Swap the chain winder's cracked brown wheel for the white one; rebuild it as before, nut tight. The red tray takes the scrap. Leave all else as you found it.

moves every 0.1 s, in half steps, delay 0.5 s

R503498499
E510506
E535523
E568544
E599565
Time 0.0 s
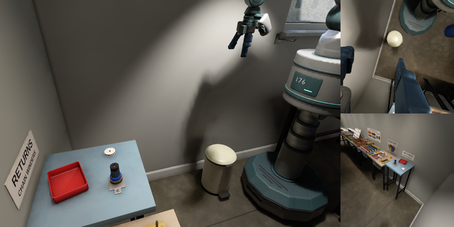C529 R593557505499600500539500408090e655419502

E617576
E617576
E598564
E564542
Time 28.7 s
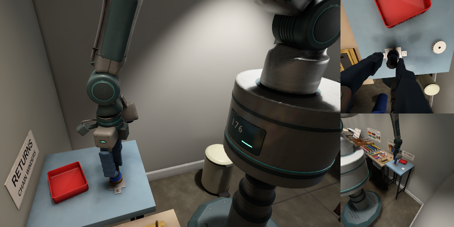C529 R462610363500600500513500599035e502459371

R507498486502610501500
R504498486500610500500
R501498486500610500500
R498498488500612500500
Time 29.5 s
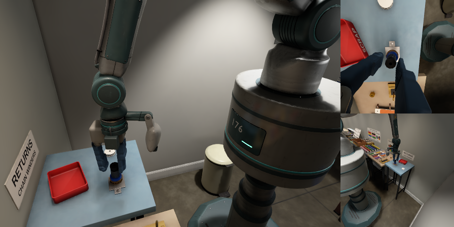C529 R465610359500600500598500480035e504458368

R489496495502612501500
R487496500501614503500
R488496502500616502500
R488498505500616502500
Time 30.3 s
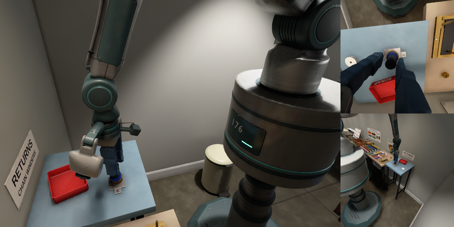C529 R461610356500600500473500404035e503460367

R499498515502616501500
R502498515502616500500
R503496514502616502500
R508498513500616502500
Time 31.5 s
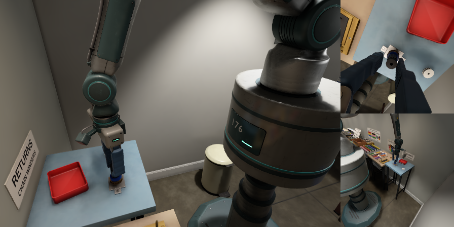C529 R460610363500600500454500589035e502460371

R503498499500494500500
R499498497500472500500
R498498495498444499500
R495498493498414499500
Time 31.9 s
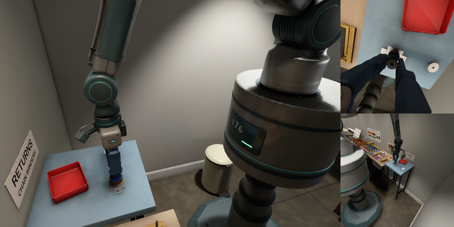C529 R461610363500600500460500592024e502460371

R495498489498394499500
R497496489499386499500
R498496487497384499500
R503496486497384499500
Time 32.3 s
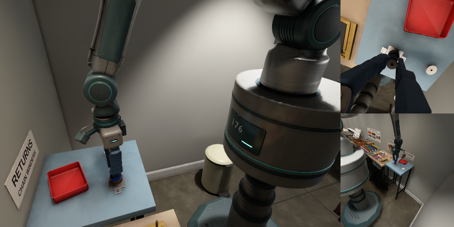C529 R460610363500600500442500582024e502460371

R506496485498384498500
R509496486498382498500
R510496486499382498500
R512498490499384497500
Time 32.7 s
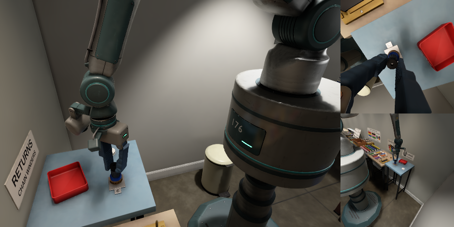C529 R459610361499600501401499516024e502460369

R515498492500384497500
R515498493499384498500
R516496497499386498500
R516496500500386498500
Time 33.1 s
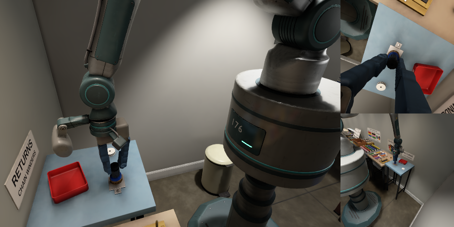C529 R459610358499600500423500436024e503460368

R516496502500386500500
R515496505498386500500
R514494508499386497500
R512494508501388498500
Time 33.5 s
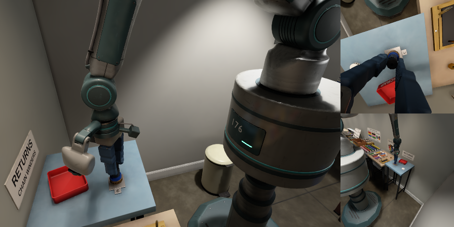C529 R461610357500600500497500400024e503459367

R510494510500392500500
R508494509499406498500
R506494509499426498500
R505494503502458500500
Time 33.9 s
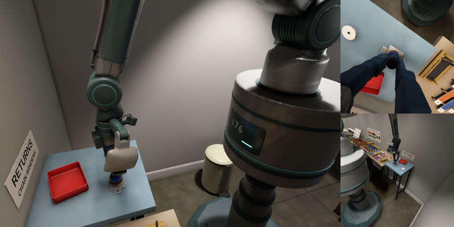C529 R464610358500600500572500430024e504458367

R504496502
hold
hold
R500474500500506498500
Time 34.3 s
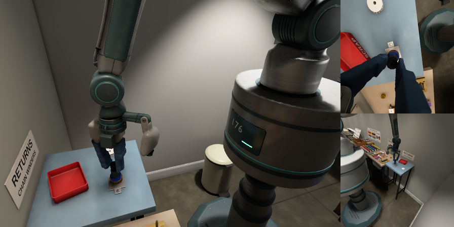C529 R465609360500600499600500491024e504457369

R492456504500520498500
R470462511500556498500
R449488518500590498500
R437512522497608497500
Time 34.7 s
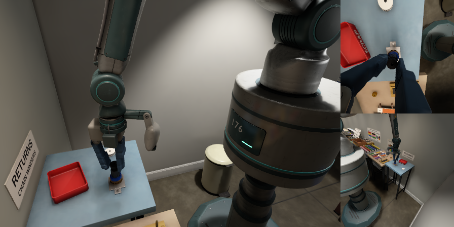C529 R465609360500600500600500498024e504457368

R440524521497610497500
R446538520497610499500
R451548517497604500500
R464560513497580501500
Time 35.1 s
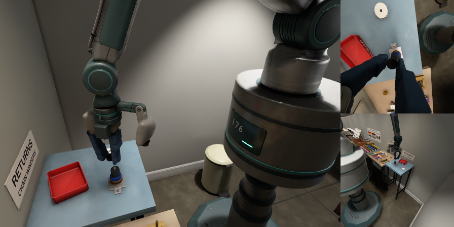C529 R461603361501600500596499471024e506454370

R477562508497550501500
R491552504500524502500
R498536502
R502524498
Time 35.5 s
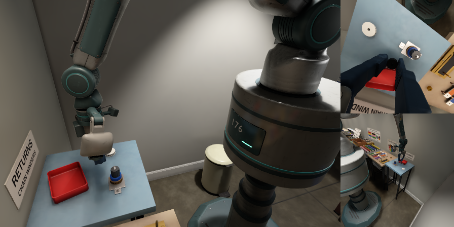C529 R447611366503600495538495407024e498466376

R504516499
R502508498
hold
hold
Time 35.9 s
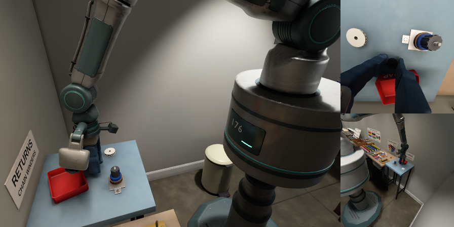C529 R444622368502600494514494401024e494475377

R502500500500500500510
R502500500500500500503
hold
hold
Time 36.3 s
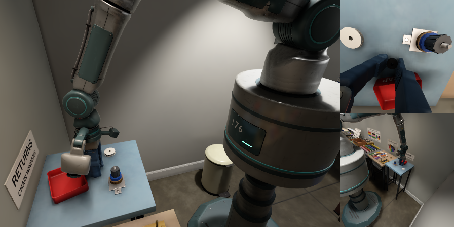C529 R444625368501600494515494401024e493478377

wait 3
R504474497502498502509
R509446493501498506500
R520430489503498519500
R534434487506498531500
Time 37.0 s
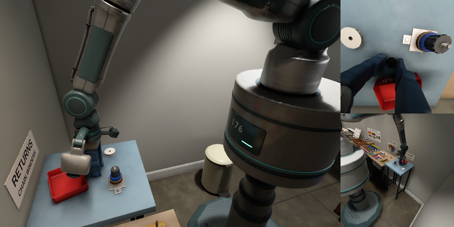C529 R444625368501600494515494401027e493478377

R543438484503496537500
R543442483496496536500
R541454485493496537500
R541466485493494537500
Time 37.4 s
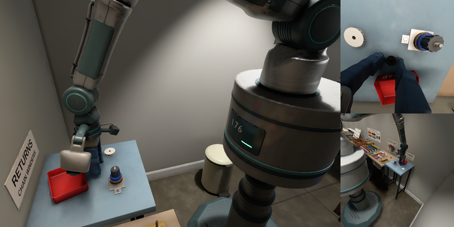C529 R444618367497600494516495401036e497469376

R543478486491494537500
R544486485490496537500
R542494484490496537500
R540500486490496537500
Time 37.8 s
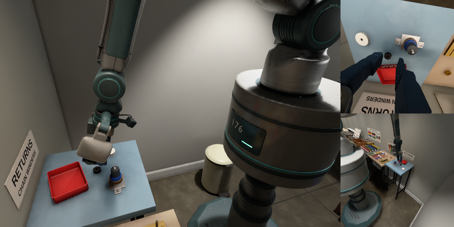C529 R452607364475597495518500402036e504456373

R537504490491496533500
R531506491493496529500
R522506493495496521500
R515504495497498514500
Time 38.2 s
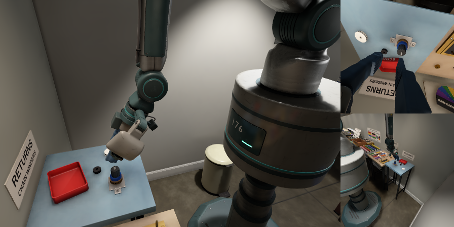C529 R462602361448585488522500402036e506453370

R509500498
R504498499499500504500
hold
hold
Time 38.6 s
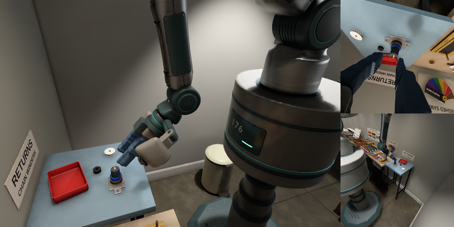C529 R468602359433572483525500403036e502461367

hold
hold
hold
R484514498
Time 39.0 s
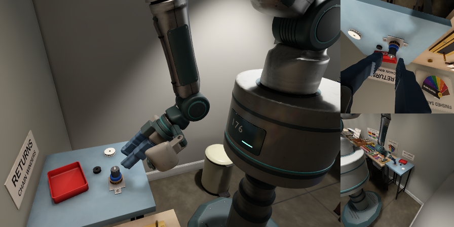C529 R470603358428567481526500403036e500466365

R466528496
R456536493
R458532494500502500500
R470524497
R482514500
R492506500
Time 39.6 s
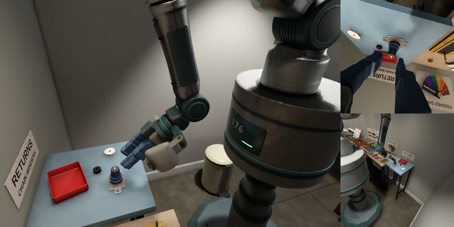C529 R468605358428567481525500403036e499469365

hold
R502498500
R502498500500500500481
hold
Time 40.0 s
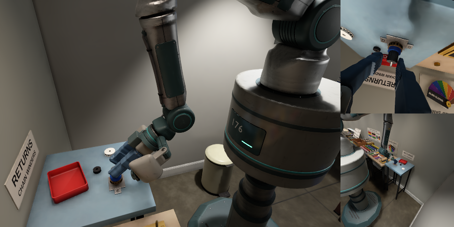C529 R460612357428567482525500403036e497474365

hold
hold
hold
hold
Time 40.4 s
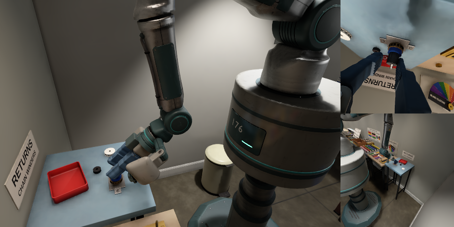C529 R459612357428567482525500403036e497474365

hold
R502496500500500500490
hold
hold
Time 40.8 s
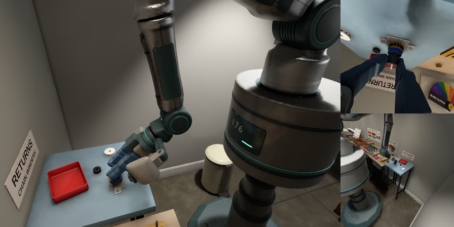C529 R459613357428567482525500403024e497474365

hold
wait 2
R502476500
R502452500
R504436501
